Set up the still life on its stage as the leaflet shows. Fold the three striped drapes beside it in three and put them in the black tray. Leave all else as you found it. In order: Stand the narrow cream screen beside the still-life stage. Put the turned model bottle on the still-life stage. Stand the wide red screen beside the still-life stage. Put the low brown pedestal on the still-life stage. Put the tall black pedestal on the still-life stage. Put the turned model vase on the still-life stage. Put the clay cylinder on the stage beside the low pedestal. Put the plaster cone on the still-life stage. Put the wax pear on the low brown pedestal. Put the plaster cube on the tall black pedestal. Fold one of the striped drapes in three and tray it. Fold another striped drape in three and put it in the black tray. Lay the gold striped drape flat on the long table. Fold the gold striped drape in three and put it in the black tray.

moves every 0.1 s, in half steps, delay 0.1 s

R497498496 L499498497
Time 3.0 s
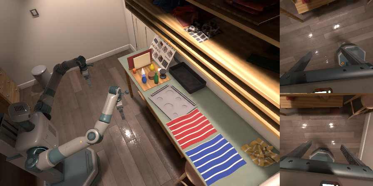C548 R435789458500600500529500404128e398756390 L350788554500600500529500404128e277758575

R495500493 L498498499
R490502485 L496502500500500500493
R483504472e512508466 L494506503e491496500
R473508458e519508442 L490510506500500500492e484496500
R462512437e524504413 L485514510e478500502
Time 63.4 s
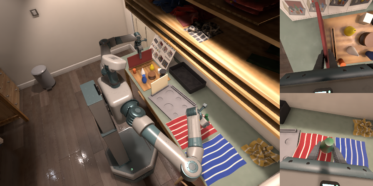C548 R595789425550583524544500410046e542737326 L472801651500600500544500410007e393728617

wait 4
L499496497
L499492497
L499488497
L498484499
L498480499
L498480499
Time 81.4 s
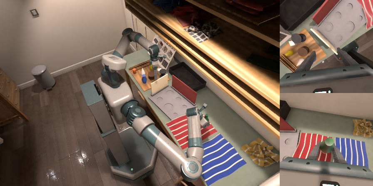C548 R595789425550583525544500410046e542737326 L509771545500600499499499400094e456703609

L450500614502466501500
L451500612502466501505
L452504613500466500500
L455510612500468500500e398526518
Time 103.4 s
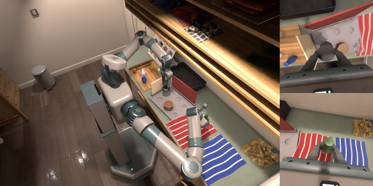C548 R595789425550583524544500410046e542737326 L533784523500600500544500410071e484703592

L547586552
L530588537
L512580523
L504570514
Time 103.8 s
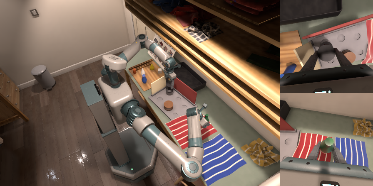C548 R595789425550583524544500410046e542737326 L540798530500600500544500410071e485712593

L499552506
L498538503
L497522501
hold
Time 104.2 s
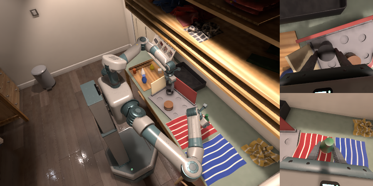C548 R595789425550583524544500410046e542737326 L541807532500600500544500410071e486719593

hold
L497498501
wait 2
L497498501
L497500501
L497502501
L497504501
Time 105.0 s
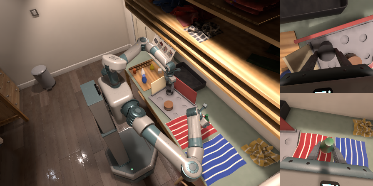C548 R595789425550583524544500410046e542737326 L541808532500600500544500410071e486720593

L497506501
L497506501
L497506501
L497504501
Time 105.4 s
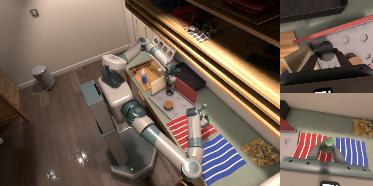C548 R595789425550583524544500410046e542737326 L541809532500600500544500410071e486720593

L497504501
L497504501
L497506501
L497506501
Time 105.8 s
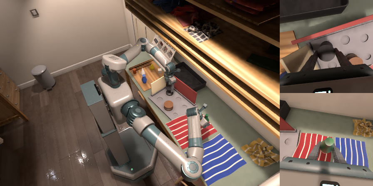C548 R595789425550583524544500410046e542737326 L541810532500600500544500410071e486721593

L497506501
L497504501
L497504501
L497506501
